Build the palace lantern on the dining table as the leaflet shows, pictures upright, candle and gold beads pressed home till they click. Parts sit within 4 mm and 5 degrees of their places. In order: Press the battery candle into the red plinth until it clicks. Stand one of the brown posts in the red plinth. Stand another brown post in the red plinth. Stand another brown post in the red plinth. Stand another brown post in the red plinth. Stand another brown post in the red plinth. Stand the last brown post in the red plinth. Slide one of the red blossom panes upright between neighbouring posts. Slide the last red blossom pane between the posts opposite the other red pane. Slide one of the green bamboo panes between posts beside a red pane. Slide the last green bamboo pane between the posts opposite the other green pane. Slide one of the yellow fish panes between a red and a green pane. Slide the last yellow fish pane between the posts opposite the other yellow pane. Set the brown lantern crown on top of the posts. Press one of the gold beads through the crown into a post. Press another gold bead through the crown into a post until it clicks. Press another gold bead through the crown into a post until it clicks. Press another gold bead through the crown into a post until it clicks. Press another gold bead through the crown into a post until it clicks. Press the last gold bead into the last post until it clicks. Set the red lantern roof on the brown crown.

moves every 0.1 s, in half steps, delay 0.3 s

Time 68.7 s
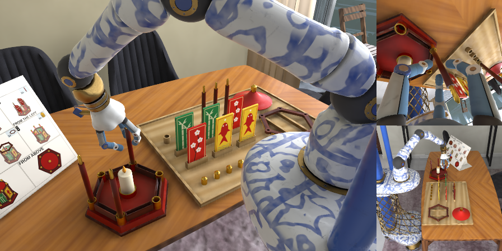C535 R456622407526594523570465563032t500476646i521512647m479512647e502519363

R506460504482500521500
R506460504480500522500
R504458505480500522500
R506456504483500519500
R506458506489498510500
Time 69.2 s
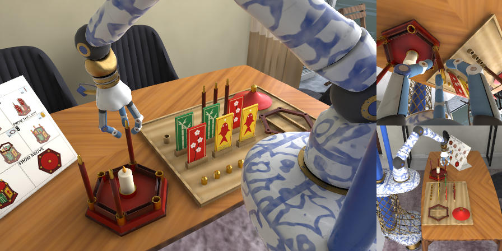C535 R457611407509599509574488566033t500476646i521512647m479512647e512505370

R510460509495494504500
R520470521498484501500
R533482535500474500500
R540490541499466498500
R540496541499464498500
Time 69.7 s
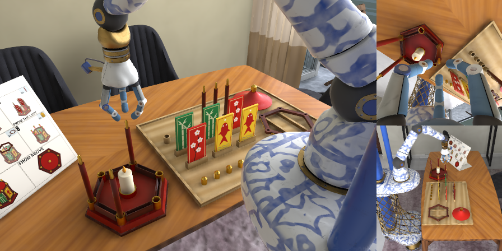C535 R458601409499600500572500570033t500476646i521512647m479512647e520499374

R537500540502464499500
R536500538502464499500
R535500539500464500500
R534502537500466500500
R534502537502466499500
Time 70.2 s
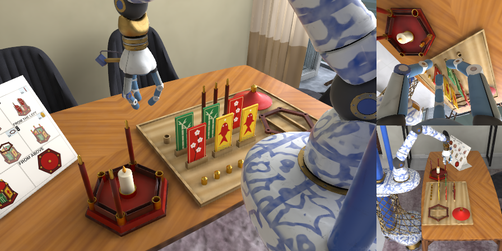C535 R470598421500600500543500590033t500476646i521512647m479512647e528495380

R533504535501464497500
R533504535499464498500
R533504535500466500500
R533504533500466500500
R531504534502464499500
